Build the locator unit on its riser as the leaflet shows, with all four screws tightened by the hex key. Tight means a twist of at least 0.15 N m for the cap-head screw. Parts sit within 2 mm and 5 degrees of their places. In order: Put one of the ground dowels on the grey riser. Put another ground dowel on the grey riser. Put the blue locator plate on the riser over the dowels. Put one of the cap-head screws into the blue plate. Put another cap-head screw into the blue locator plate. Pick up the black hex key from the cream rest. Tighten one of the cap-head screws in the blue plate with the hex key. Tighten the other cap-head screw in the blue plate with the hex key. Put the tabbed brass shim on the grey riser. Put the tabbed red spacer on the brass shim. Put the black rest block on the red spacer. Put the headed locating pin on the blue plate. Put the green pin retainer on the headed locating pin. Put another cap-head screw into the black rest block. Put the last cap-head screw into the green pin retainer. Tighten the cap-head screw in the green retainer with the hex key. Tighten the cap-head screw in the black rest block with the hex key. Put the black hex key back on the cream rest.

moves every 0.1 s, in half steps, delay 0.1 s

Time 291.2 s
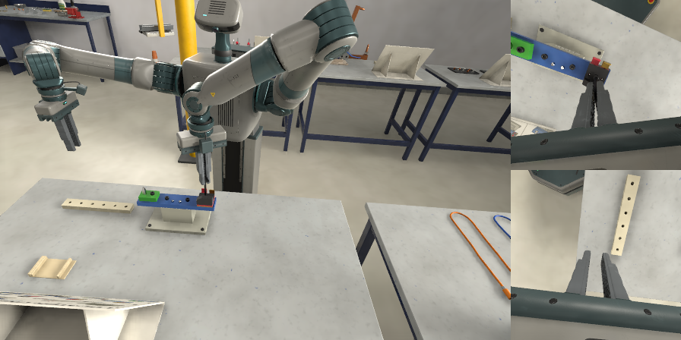C537 R356633446500600500496500400021e312579518 L470638414500600500593500537005e543526410

L501498502500632500500
L501500502500634500500e516550467
L501500502500634500500
L501500502500634500500e513548470
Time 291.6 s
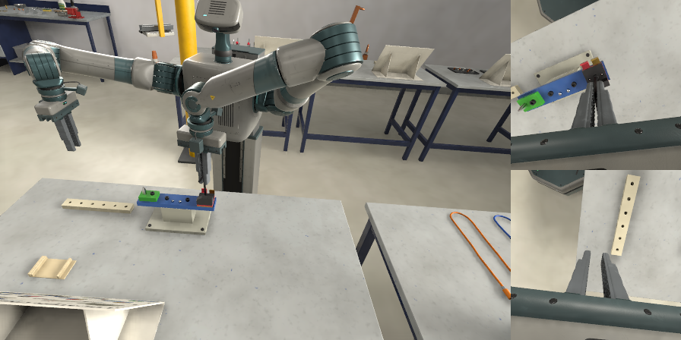C537 R356633446500600500496500400021e312579518 L470638414500600499593499463005e547535404

L501500502500632500500
L501500502500632500500e510546474
L502500504500634500500
L503500503500634500500e510544478
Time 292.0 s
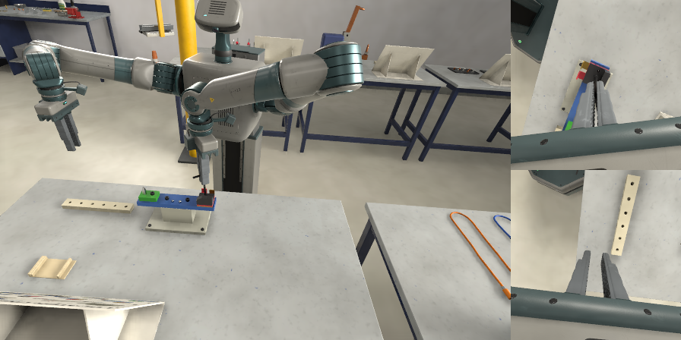C537 R356633446500600500496500400021e312579518 L470638414501600499541499409005e549542399

L503500503501634502500
L503500503502632499500e508542479
L503500503500634500500
L503500503500634500500e504536483
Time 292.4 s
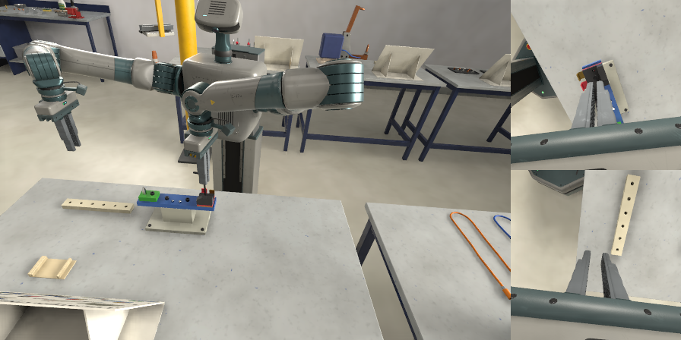C537 R356633446500600500496500400021e312579518 L470638414500600500465500406005e551550396

L503500503500634500500
L503500503500632500500
L503500503500632500500e503538486
L505500502500634500500
